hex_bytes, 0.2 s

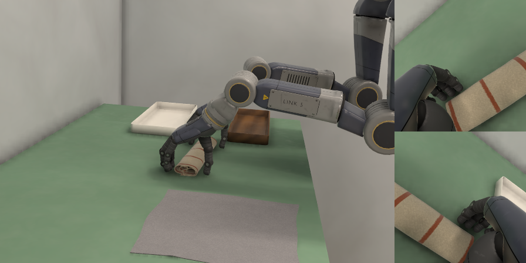R 45 380 1259, -4 100 -8, -99 -3 17, 70, tips 15 4 124, 21 89 125, 4 90 125, -13 89 121, -27 87 109. L -1 381 1056, 0 100 9, 96 2 -27, 72, tips 15 -3 124, 21 -90 125, 4 -90 125, -12 -90 121, -28 -86 109. Base. Camera 1176, 1 27 96, 100 -5 0

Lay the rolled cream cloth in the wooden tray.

80B80380F8008008005E080282D8007FF7CD8008007D98008007D08007FE7D37FD8008008008008008005607FE7D48007FF82780080082580080083380080D82B7FD800800800
